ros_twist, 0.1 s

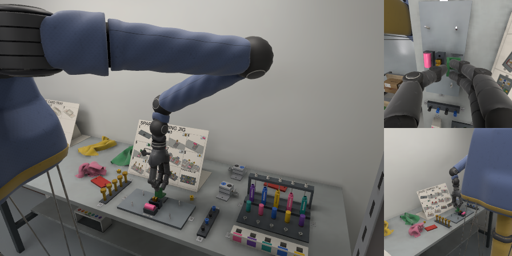R 484 -251 897, -15 0 -99, 99 -1 -15, 2, tips 0 -12 176, 15 12 178, -15 12 178. Base. Camera -276 -783 1543, 83 40 -38, 42 -91 -3

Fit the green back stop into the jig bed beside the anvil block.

twist: {linear: {x: 0.002, y: 0.000, z: -0.008}, angular: {x: 0.00, y: -0.03, z: -0.02}}
gripper: {position: 0.000}
thumb: {thumb_x: 0.000, thumb_y: 0.000, thumb_z: 0.000}
index: {index_x: 0.000, index_y: 0.000, index_z: 0.000}
middle: {middle_x: 0.000, middle_y: 0.000, middle_z: 0.000}
cmd_vel: {linear: {x: 0.000, y: 0.000}, angular: {z: 0.00}}
